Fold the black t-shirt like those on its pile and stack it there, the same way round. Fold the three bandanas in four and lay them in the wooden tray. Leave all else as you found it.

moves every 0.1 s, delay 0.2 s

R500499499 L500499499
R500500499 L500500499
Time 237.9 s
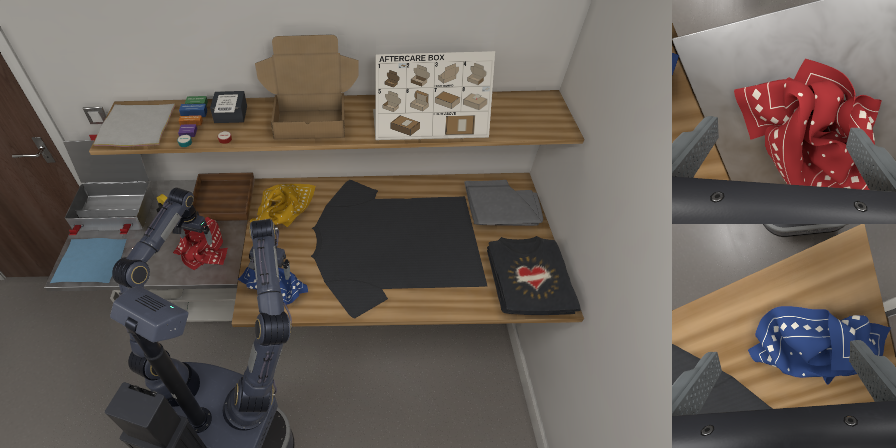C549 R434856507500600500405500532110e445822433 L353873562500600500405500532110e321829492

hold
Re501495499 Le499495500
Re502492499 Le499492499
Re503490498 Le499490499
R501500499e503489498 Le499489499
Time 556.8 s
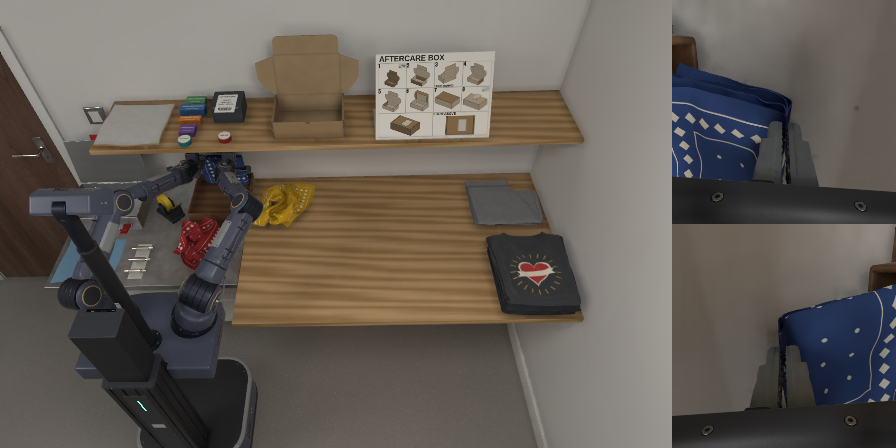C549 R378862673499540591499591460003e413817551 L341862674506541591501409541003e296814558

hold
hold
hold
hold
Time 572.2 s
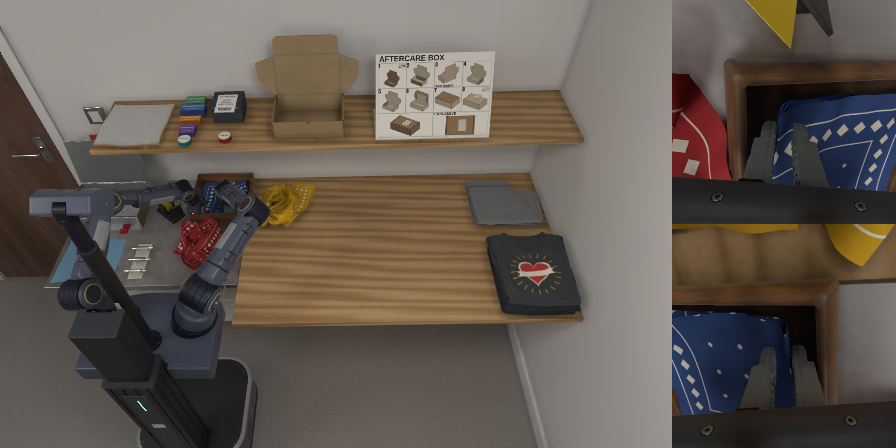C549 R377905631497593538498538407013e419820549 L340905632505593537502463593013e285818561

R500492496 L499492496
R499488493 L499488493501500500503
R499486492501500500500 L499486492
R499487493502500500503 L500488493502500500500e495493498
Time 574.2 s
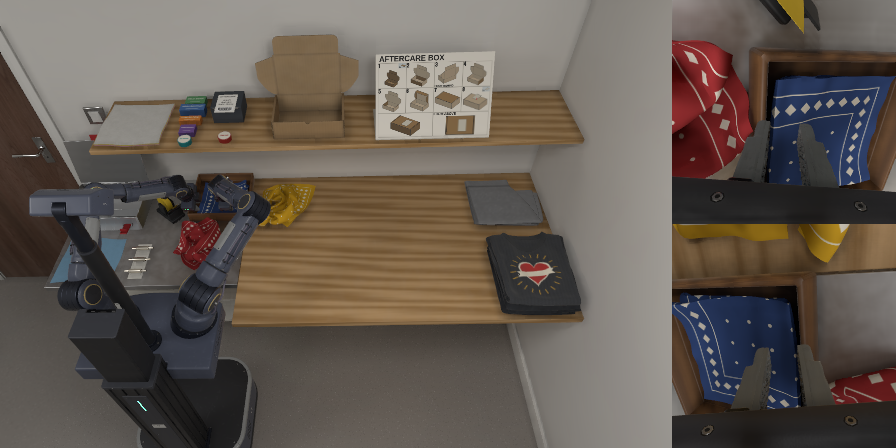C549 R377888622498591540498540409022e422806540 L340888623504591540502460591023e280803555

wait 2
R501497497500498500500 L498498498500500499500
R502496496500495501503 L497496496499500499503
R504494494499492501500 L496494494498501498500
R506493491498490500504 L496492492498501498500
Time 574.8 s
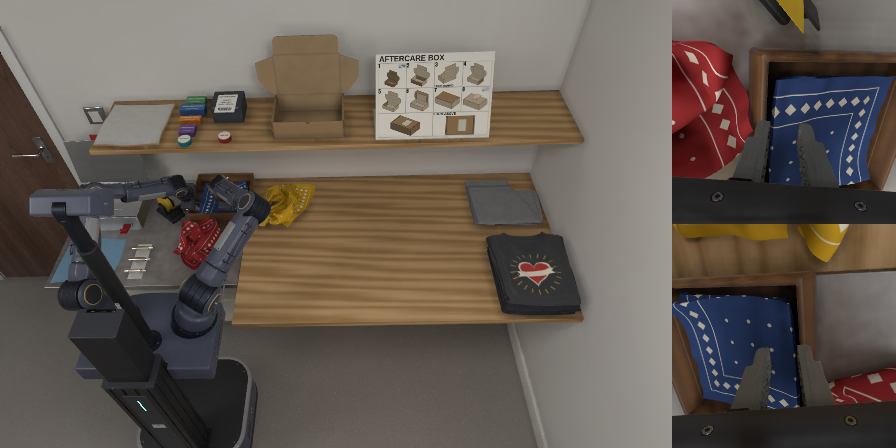C549 R377888621497591540499540409022e423806539 L340888623504592540502460592023e280803555

R506492489498486500500 L495490491497501497500
R507493486497484501500 L493489489496501496500
R507494485497483501500 L492490487496502496500
R506495484497483501500e517510490 L492490486496502497500
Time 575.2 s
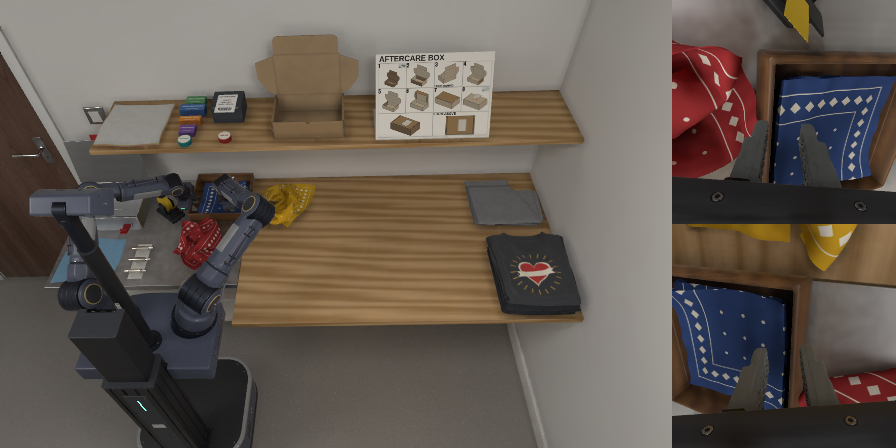C549 R379885618491592537513538409026e427806535 L338885620508593537502463593026e276801553

R506496483497483501500 L492490486496501497500
R505497483497483501504 L491491486496501496504
R503498483497483501500 L491492485496501496500
R503499482497483501500 L490492485496501496500
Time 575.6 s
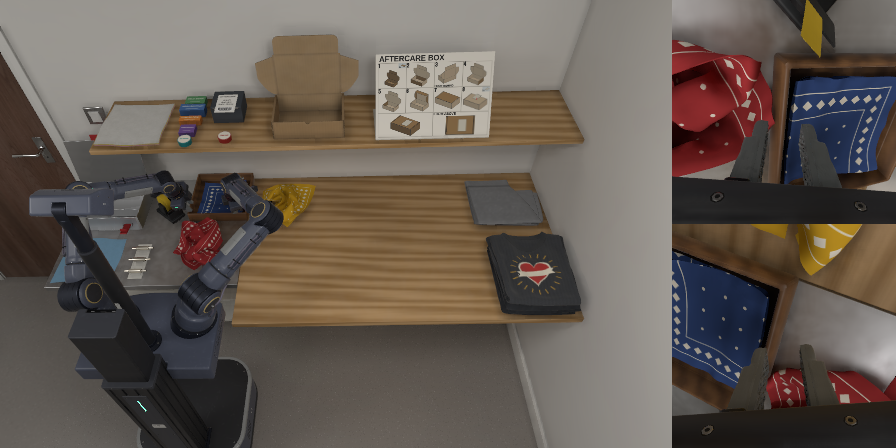C549 R382883612481594530535535413026e434809530 L335881615513594531502468595026e269798551

R503500481500484502500 L490493484495502495500
R502501480502484504500 L490493483495502493500
R501502479503484506500 L489493482495501492500
R500504478504485507500 L489494481495501491500
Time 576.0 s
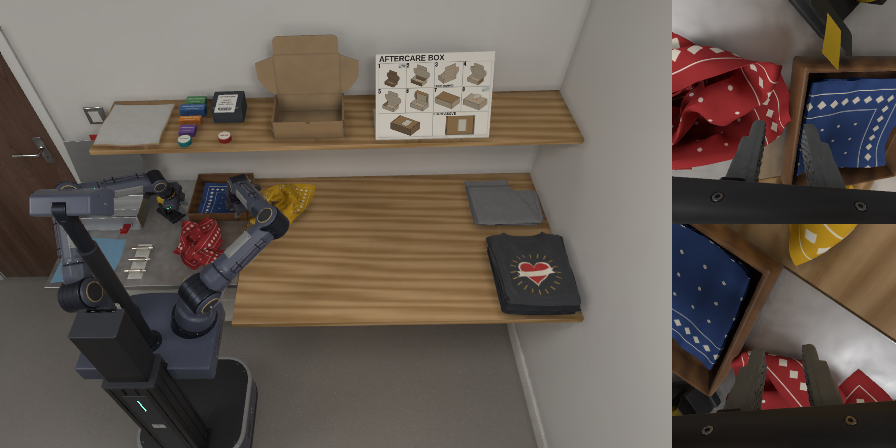C549 R384883605473594521555533423030e439811526 L331878608520595525502474597030e261795548

R500507477504485506503e519520483 L489494481495501491500
R499509477504485506500 L489495481495501492503
R499511476504484506500 L488495480495501492500
R499513475504484506503 L488495479494501491500
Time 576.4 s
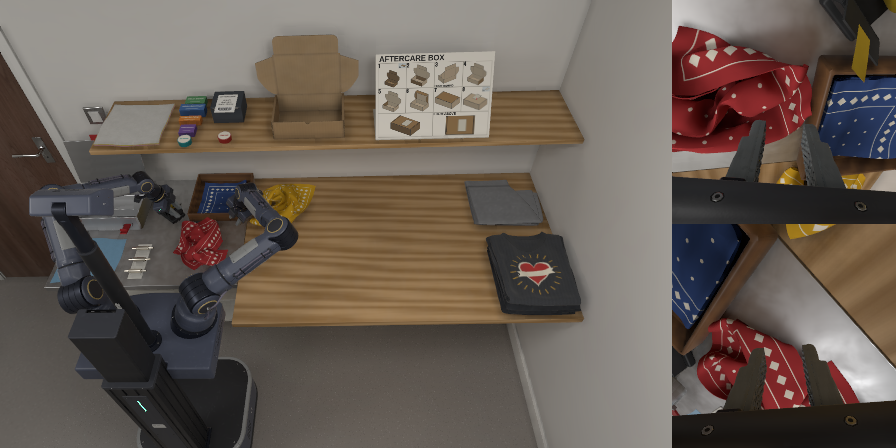C549 R384885595460590519567543440030e447818518 L326875601532593517501481598030e250795544

R497514473504485507500 L486495478494501491500
R497516472503485507500 L486496478495502492500
R496517472503485506500 L487496478495502492500e473508487
R496518472504485506500 L487496478495501492500
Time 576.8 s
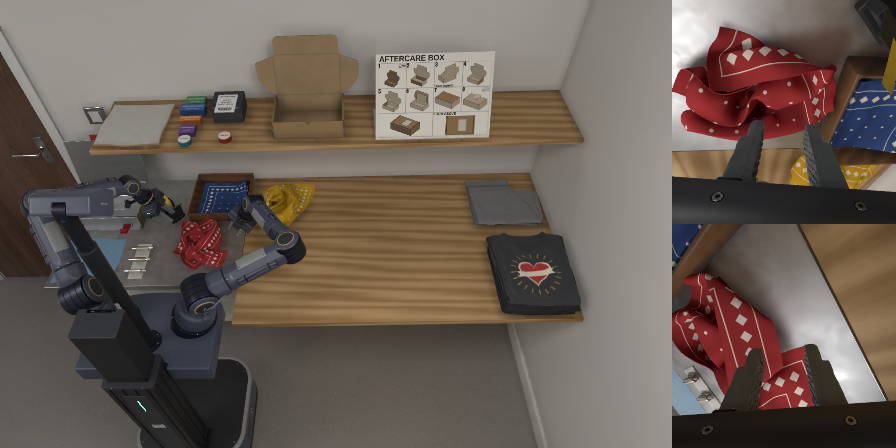C549 R384891585448584513575553459034e454827511 L321873592543590509500489599033e239795539

R495517473504486506500 L487498478495501492500
R496514477503488505500 L490498481496501493500
R497511483502491503500 L492499486497501495500
R498508488501495502500 L494499491498501497500
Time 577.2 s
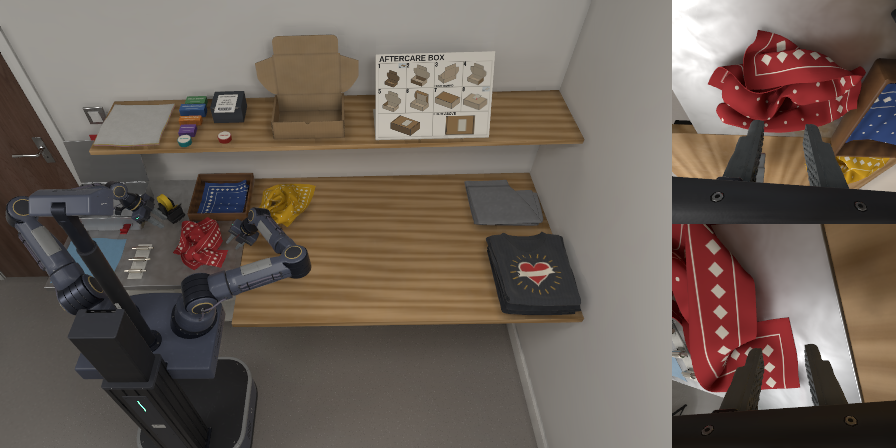C549 R382898573438579506576561479034e458838504 L315872583553584503501496600033e228798533

R498503494500497501500 L497499495
R499500497500499500500
hold
hold
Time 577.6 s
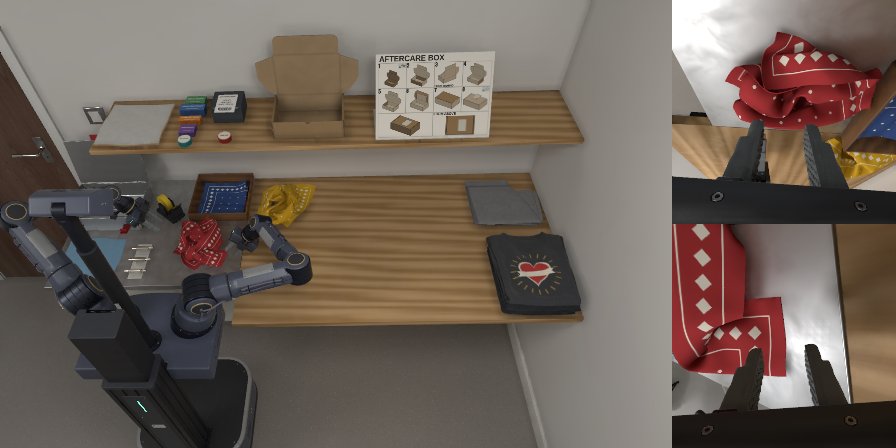C549 R381902568435576501575564487034e459843502 L313871580558582499502499600033e224799530

hold
hold
R500500500
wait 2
R500500499
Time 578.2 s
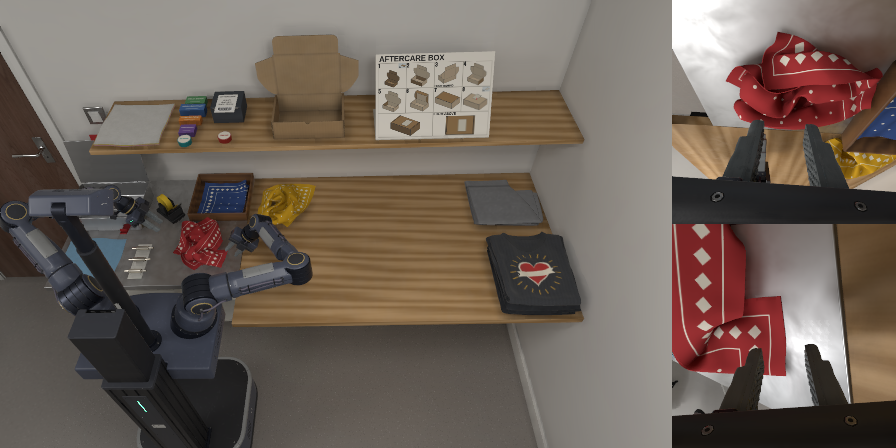C549 R381902568436576501576564487034e459843502 L313871580558582499502499600033e224799530

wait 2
L500500499499498501500
L500501500498495502500
L502501501498493504500
L503502501497490505500
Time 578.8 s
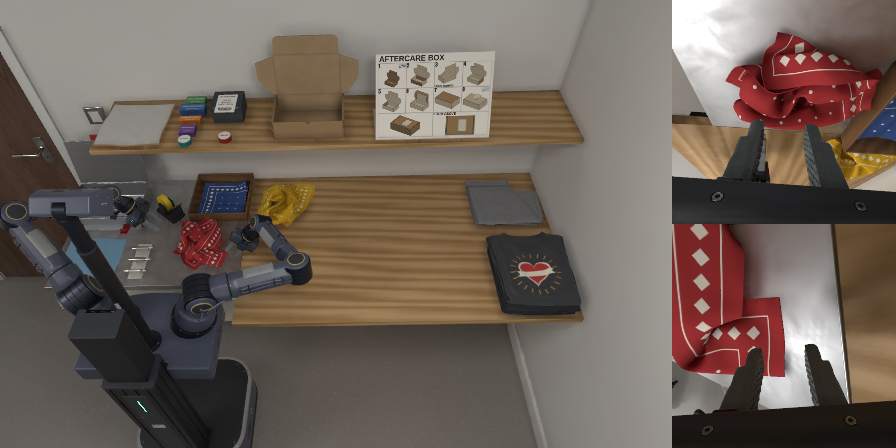C549 R381902568436576501576564487034e459843502 L313872580557582499501500600033e224799530

L504503502497488507500
L504504503496486508500
L504504502495485508500
L504504502495484508500
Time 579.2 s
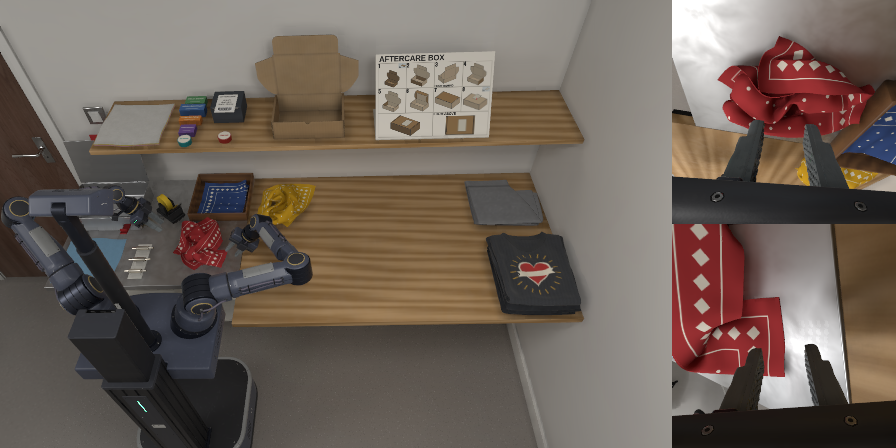C549 R381902568436576501576564487034e459843502 L314873581551586503487504599033e230793530

L504504502496484509500
L504504503495484509500
L504504503495485508500
L504505502495485508500
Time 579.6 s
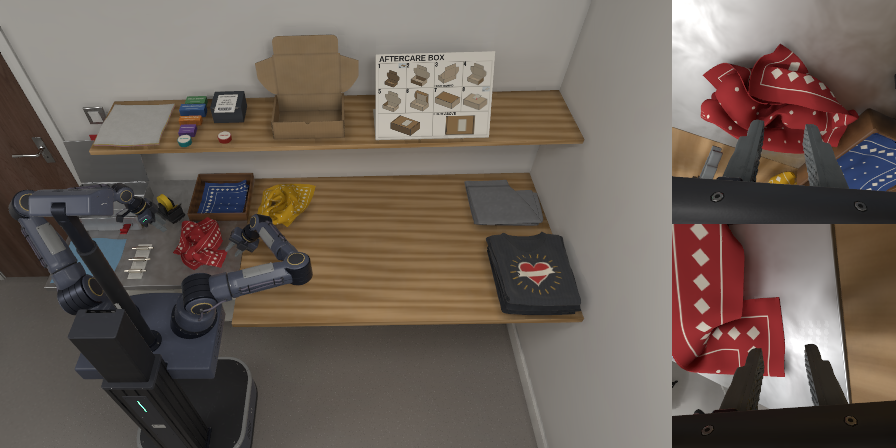C549 R381902568436576501576564487034e459843502 L317875582538592507464507593033e240787532

L504505502496485509500
L504504502496485509500
L504505502495485509500
L504505502495485508500
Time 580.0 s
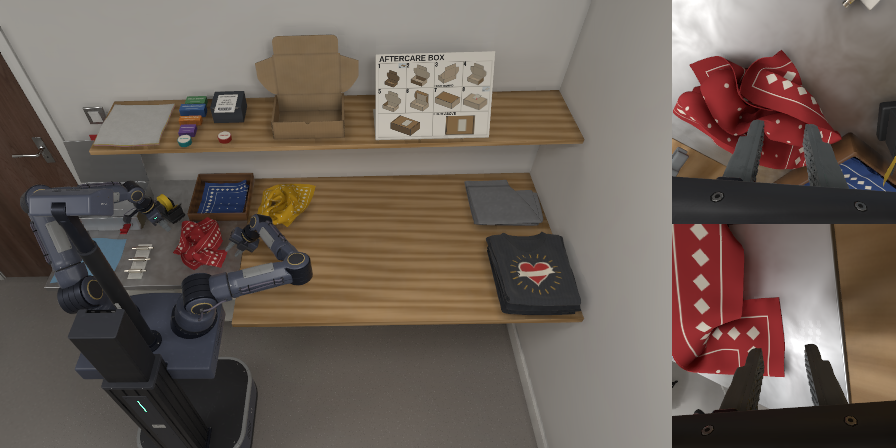C549 R381902568436576501576564487034e459843502 L318877583524597508443508582033e250784534

L504505502495485508500
L504506502495484508500e521505512
L504506502496484508500e521506512
Re500504500 L503506502497484508500e522506510
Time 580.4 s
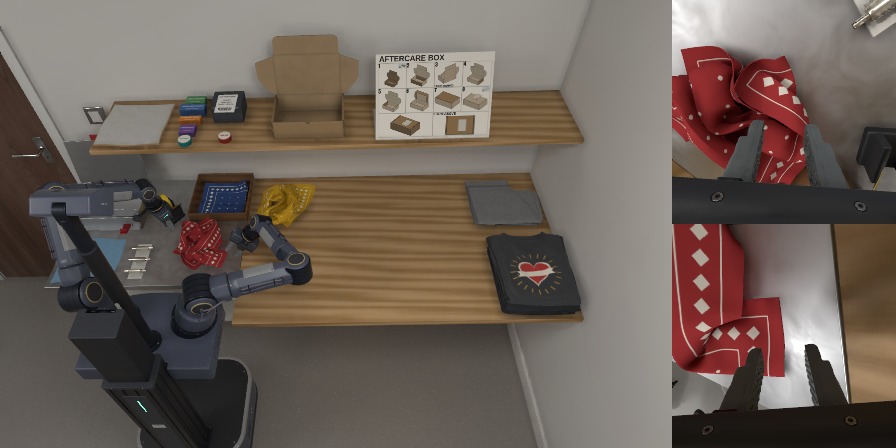C549 R381902568436576501576564487034e459843502 L321879585510599504425505566033e261784538

L503505501498484508500
L504505501499484507500
L504506502500483507500
L503507502501483507500
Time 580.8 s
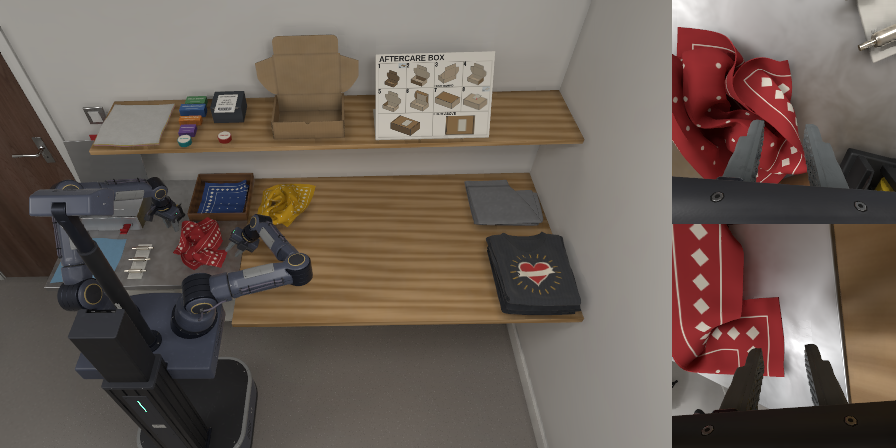C549 R381902568435576501576564487034e459844501 L322882586498600500412498547033e270786542

L503506502501484506500
L503506502501484506500
L504506501501483507500
L504506501501483507500
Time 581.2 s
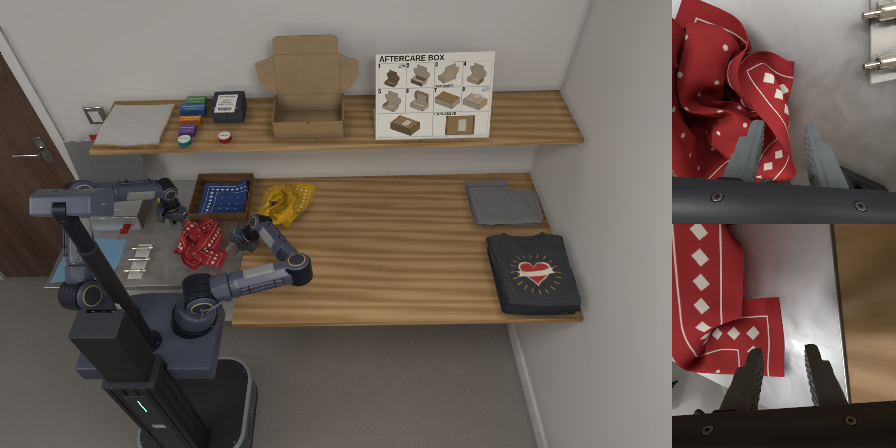C549 R381902568436576501576564487034e459844501 L324885587488599499403488523033e279788544

L504507502501483507500
L503507502500484506500
L503507501500484506500
L503507501501483507500
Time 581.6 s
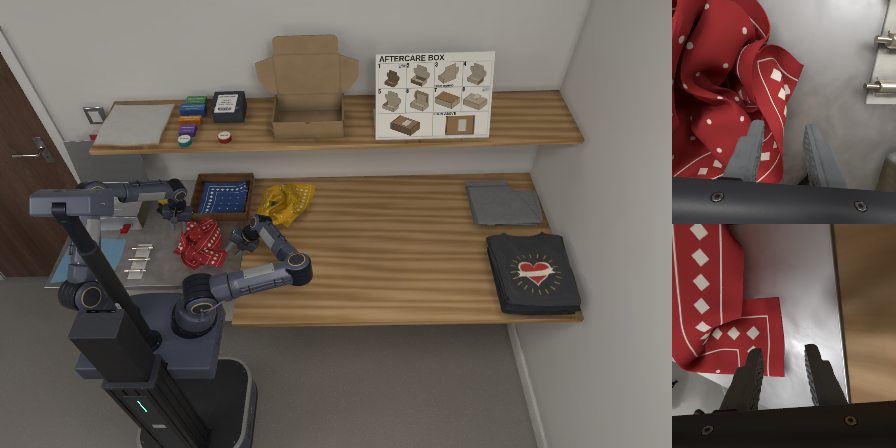C549 R381902568436576501576564487034e459844501 L326888588478597496403478498033e288791546

L503506501501485506500
L502505501501488504500
L502504501500491503500
L500502500500494503500
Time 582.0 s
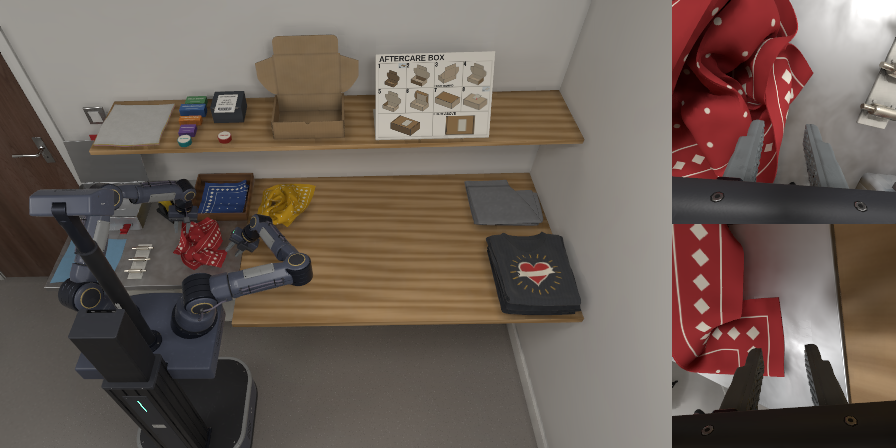C549 R381902568436576501576564487034e459844501 L328891589470595491408469475033e296796548

L499501499
hold
hold
L499501499
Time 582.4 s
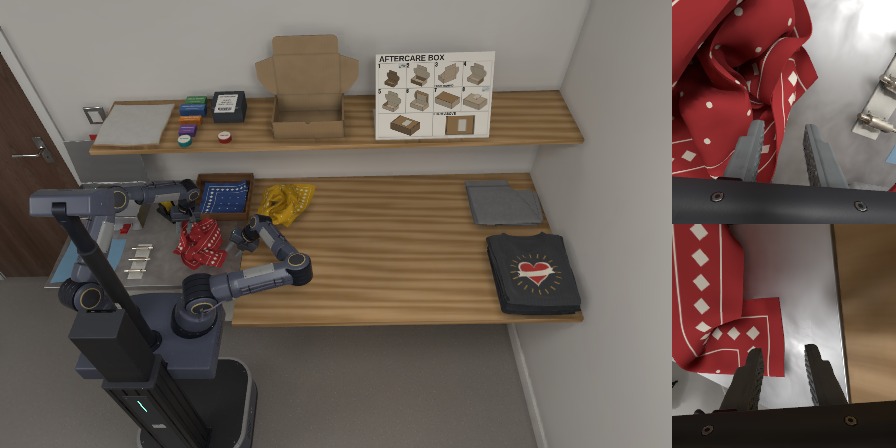C549 R381902568436576501576564487034e459844501 L329893589467594488412465466033e299799549

L499503499
L497505499
L496507499
L496509498
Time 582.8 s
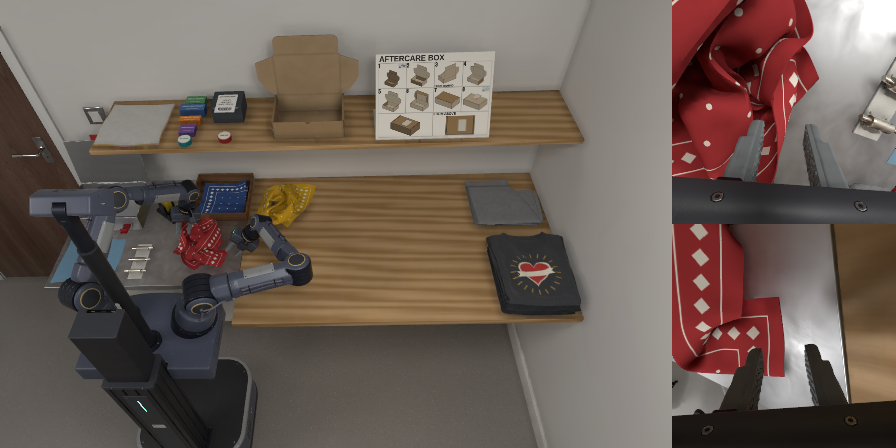C549 R381902568436576501576564487034e459844501 L329894589468594488412465467033e299799549

L495511497500500499500
L495512497e495505505
L495513498
L495511498501501499500
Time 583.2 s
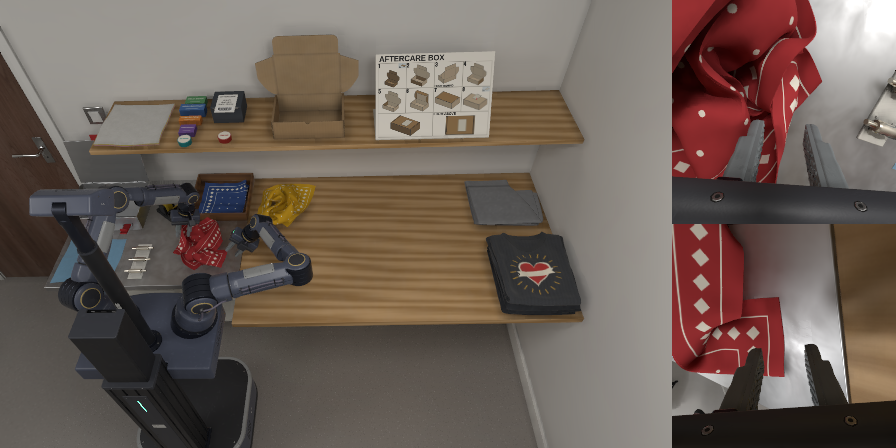C549 R381902568435576501576564487034e459844501 L327898589468594488412466467033e299800549

L494508497501502499500
L494504495501505497500
L493502494502507495500
L492500494502507494500
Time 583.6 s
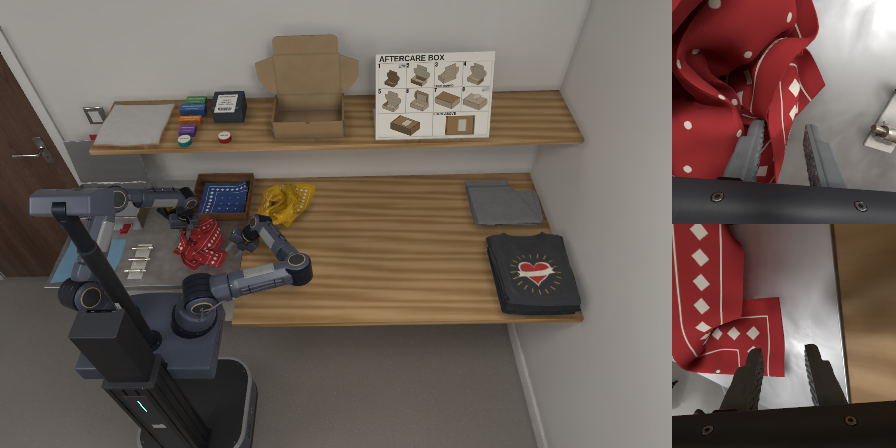C549 R381902568435576501576564487034e459844501 L325902588469594489411467468033e297801551

L493499494501506495500
L494499495501505497500
L496499496501504498500
L497499497
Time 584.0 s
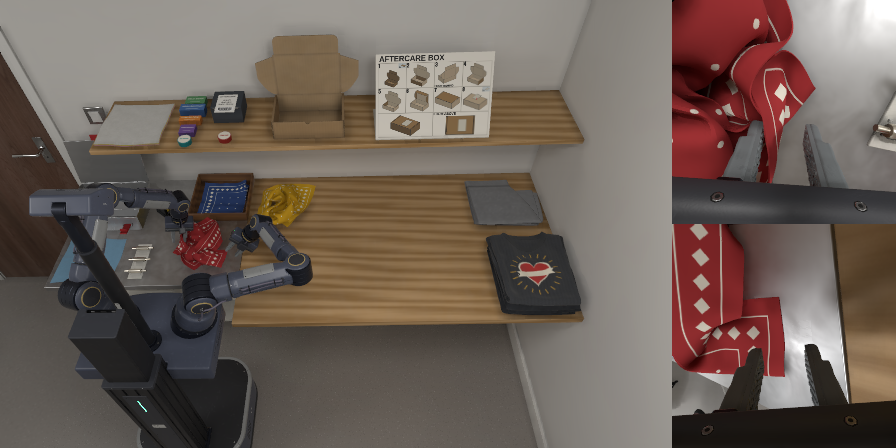C549 R381902568435576501576564487034e459844501 L322903586475597494406475477033e291797549

hold
hold
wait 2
L497499498
L495499497
